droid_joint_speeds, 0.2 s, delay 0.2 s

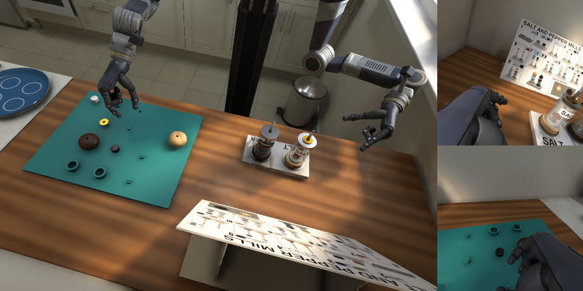R joints 82 44 -88 104 29 -59 64, 523 -298 954, 27 39 -88, 81 -58 0, 23, tips 15 20 124, 15 73 125, 6 43 74, -10 40 66, -21 39 60. L joints 79 15 -18 84 71 -93 -11, 403 390 951, 30 -81 -50, -94 -34 0, 72, tips 15 12 123, 15 -106 124, 6 -44 74, -10 -40 66, -22 -39 59. Torso joints 652. Base. Camera 928 48 1463, -57 -8 -82, -24 97 7

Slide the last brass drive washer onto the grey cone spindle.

[0.13, 0.10, 0.03, -0.54, 0.53, 0.41, -0.64, 0.76, 0.000, 0.000, 0.000, 0.000, 0.000, 0.000, 0.000, 0.000, 0.000, 0.000, 0.000, 0.000, 0.000, 0.000, 0.000, 0.00, 0.00, 0.00, 0.00, 0.00, 0.00, 0.00, 0.25, 0.000, 0.000, 0.000, 0.000, 0.000, 0.000, 0.000, 0.000, 0.000, 0.000, 0.000, 0.000, 0.000, 0.000, 0.000, 0.000, 0.000, 0.000, 0.00]
